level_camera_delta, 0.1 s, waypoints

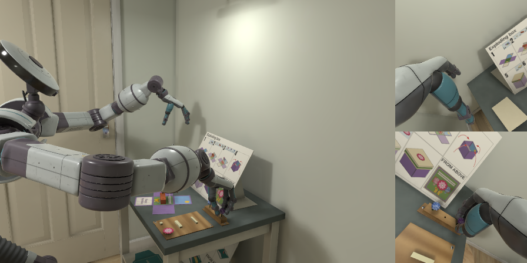R 110 548 1071, 8 100 -5, 88 -5 48, 15, tips 21 39 154, 34 73 155, 9 75 155. L -122 302 1681, 0 100 0, -93 0 -36, 119, tips 22 14 152, 30 -130 154, 6 -130 154. Base. Camera 1400, 0 21 98, 100 -2 0

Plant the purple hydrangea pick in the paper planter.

R500494500500500500485t501507498i499498499m500500500 L500500499500500500500 B500500500
